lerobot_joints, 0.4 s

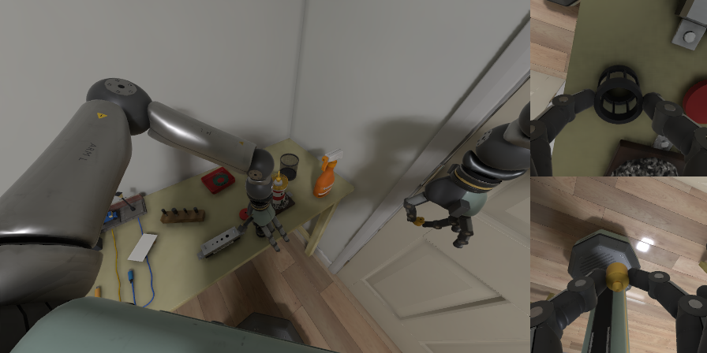R joints -25 130 27 124 -65 27 -100, 433 -340 234, 0 0 -100, -37 -93 0, 13, tips 0 -17 144, 23 78 146, 0 13 145, -23 77 145. L joints 104 20 -121 113 -62 2 58, 440 83 45, 0 0 -100, 54 84 0, 38, tips 0 29 145, 23 -97 134, 0 -27 147, -23 -100 131. Torso joints 801. Base. Head 10 46. Camera 134 13 639, 68 12 -72, 17 -98 0
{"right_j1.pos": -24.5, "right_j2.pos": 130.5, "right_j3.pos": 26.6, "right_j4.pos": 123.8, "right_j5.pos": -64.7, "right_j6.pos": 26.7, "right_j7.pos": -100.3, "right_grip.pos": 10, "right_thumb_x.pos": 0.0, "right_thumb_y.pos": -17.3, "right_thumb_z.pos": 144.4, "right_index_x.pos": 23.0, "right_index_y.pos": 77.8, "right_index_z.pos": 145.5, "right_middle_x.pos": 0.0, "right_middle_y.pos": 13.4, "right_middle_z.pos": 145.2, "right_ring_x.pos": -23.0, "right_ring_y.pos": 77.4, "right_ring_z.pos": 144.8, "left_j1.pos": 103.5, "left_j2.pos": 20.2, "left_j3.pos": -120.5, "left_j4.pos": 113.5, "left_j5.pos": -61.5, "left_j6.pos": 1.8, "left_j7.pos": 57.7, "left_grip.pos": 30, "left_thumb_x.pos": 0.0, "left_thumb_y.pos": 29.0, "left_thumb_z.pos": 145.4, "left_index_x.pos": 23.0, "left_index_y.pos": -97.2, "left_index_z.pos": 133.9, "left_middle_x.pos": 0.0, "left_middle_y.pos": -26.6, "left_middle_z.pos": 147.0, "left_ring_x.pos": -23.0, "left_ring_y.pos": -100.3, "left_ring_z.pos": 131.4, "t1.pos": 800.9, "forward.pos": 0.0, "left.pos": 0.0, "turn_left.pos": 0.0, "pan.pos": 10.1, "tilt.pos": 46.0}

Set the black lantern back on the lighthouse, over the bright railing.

{"right_j1.pos": -24.5, "right_j2.pos": 130.4, "right_j3.pos": 26.6, "right_j4.pos": 123.9, "right_j5.pos": -64.7, "right_j6.pos": 26.7, "right_j7.pos": -100.3, "right_grip.pos": 0, "right_thumb_x.pos": 0.0, "right_thumb_y.pos": -2.0, "right_thumb_z.pos": 138.2, "right_index_x.pos": 23.0, "right_index_y.pos": 78.4, "right_index_z.pos": 144.7, "right_middle_x.pos": 0.0, "right_middle_y.pos": -9.8, "right_middle_z.pos": 134.0, "right_ring_x.pos": -23.0, "right_ring_y.pos": 77.4, "right_ring_z.pos": 144.7, "left_j1.pos": 107.5, "left_j2.pos": 21.5, "left_j3.pos": -117.6, "left_j4.pos": 115.1, "left_j5.pos": -64.4, "left_j6.pos": 6.1, "left_j7.pos": 58.5, "left_grip.pos": 18, "left_thumb_x.pos": 0.0, "left_thumb_y.pos": 18.7, "left_thumb_z.pos": 143.1, "left_index_x.pos": 23.0, "left_index_y.pos": -90.7, "left_index_z.pos": 139.4, "left_middle_x.pos": 0.0, "left_middle_y.pos": -11.3, "left_middle_z.pos": 142.8, "left_ring_x.pos": -23.0, "left_ring_y.pos": -90.6, "left_ring_z.pos": 139.0, "t1.pos": 801.0, "forward.pos": -0.1, "left.pos": 0.1, "turn_left.pos": 0.0, "pan.pos": 10.0, "tilt.pos": 46.0}
